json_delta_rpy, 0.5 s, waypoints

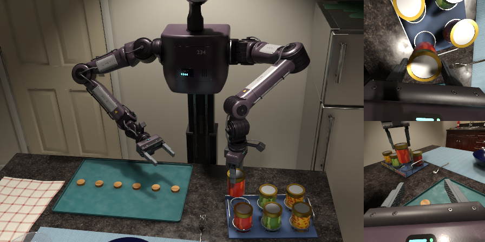R 386 -104 146, 63 75 -21, 77 -64 0, 84. L 497 201 168, 0 0 -100, 95 -30 0, 69. Base. Camera 1720 225 1101, -85 -16 -49, -16 99 -4

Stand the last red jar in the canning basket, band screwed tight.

{"right": {"position": {"x": 1.7, "y": -12.1, "z": 6.8}, "rotation": {"roll": 0.2, "pitch": -0.2, "yaw": 0.0}}, "left": {"position": {"x": 7.9, "y": 18.7, "z": -3.0}, "rotation": {"roll": 0.2, "pitch": -0.1, "yaw": 0.0}, "grip": 0.51}}
